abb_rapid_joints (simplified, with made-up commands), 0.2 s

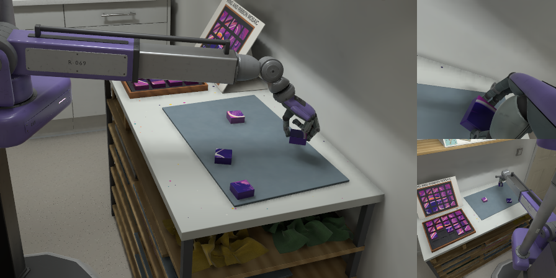R joints -22 86 245 -14 -51 23, 830 300 85, 0 0 -100, 100 8 0, 45, tips 15 15 122, 24 75 123, 6 75 123, -8 29 65, -17 31 57. Torso joints 695. Base. Camera 893 -1068 827, -21 84 -50, 96 27 5
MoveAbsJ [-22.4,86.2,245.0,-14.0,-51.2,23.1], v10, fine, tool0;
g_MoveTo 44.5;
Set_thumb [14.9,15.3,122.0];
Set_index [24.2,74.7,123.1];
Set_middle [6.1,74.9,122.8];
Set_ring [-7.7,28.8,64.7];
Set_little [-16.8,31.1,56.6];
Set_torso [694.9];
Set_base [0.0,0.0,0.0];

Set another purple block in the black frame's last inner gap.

MoveAbsJ [-26.8,86.1,210.3,-14.9,-52.1,25.2], v800, fine, tool0;
g_MoveTo 29.6;
Set_thumb [16.8,38.9,116.1];
Set_index [22.8,61.2,121.0];
Set_middle [5.6,62.4,119.5];
Set_ring [-7.9,29.2,63.3];
Set_little [-16.3,30.7,57.8];
